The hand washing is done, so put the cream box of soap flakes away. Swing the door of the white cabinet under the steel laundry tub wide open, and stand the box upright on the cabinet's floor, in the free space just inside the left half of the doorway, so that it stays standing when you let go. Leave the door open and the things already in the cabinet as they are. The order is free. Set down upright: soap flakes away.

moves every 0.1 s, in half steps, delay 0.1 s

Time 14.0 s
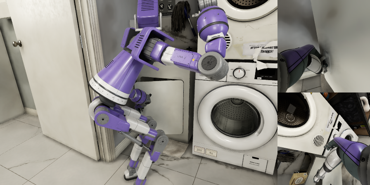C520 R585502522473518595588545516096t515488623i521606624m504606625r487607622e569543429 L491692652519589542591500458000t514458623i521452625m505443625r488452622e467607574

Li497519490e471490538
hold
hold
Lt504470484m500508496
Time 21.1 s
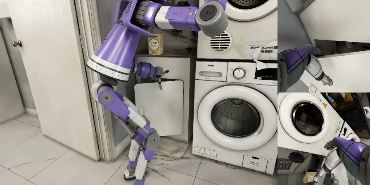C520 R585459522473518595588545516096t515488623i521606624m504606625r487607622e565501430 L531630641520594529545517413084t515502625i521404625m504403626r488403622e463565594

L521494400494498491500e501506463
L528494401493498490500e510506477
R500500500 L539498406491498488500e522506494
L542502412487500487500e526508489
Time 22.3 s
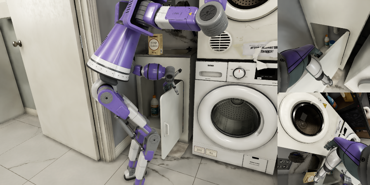C520 R585459522473518595588545516096t515488623i521606624m504606625r487607622e565501429 L557627590540591509546488412084t515502625i521404625m504403626r487403622e477569575

L532498481495500496500
L524498485497500498500
L509482494
L493462502498500499500
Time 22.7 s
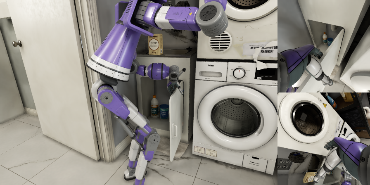C520 R585459522473518595588545516096t515488623i521606624m504606625r487607622e565501430 L564626585542590505546483413084t515502625i521404625m504403626r487403622e483569572

L489446504
L493434502e491500506
L497436500
L499446502
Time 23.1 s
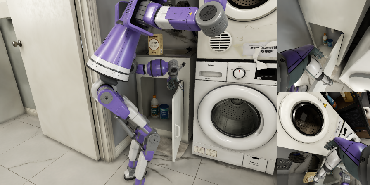C520 R585459522473518595588545516096t515488623i521606624m504606625r487607622e565501430 L563614586543590504546482413084t515502625i521404625m504403626r487403622e481569573

L499466502
L500488500
L500498500
hold
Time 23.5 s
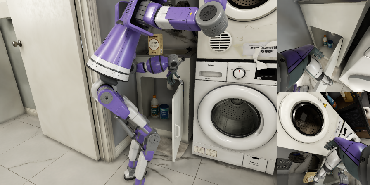C520 R585459522473518595588545516096t515488623i521606624m504606625r487607622e565501430 L563608586543590504546482413084t515502625i521404625m504403626r487403622e481569573

L502498504500502500500
L512482524506510502500
L526460552515520504500
L532446570519526505500e523500565
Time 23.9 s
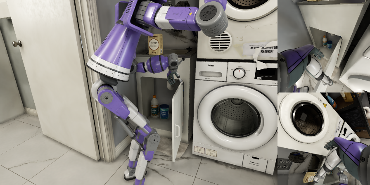C520 R585459522473518595588545516096t515488623i521606624m504606625r487607622e565501430 L565605589542591505542486410084t515502625i521404625m504403626r487403622e483569577

L533436578521528506500e526496575
L532430580524528508500e526490575
L529428577526526509500e524488561
L526426575524526511500e520490543
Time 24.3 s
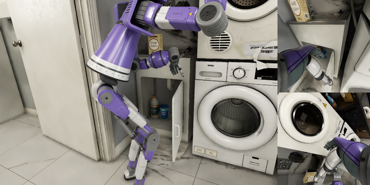C520 R585459522473518595588545516096t515488623i521606624m504606625r487607622e565501430 L571593604540591511525500403084t515502625i521404625m504403626r487403622e487568589

L523424575524524511500e519494527
L521422574523524513500e522490534
L518422572523522515500e526480555
L518420572523522515500e526472568
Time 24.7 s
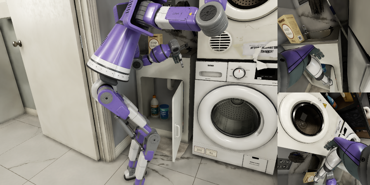C520 R585459522473518595588545516096t515488623i521606624m504606625r487607622e565501430 L576576621534592520506519402084t515502625i521404625m504403626r487403622e492566598

L517418573522522517500e528468572
L515416569521520519500e528464569
L512416567518520519500e527458566
L511414568515520519500e526454565
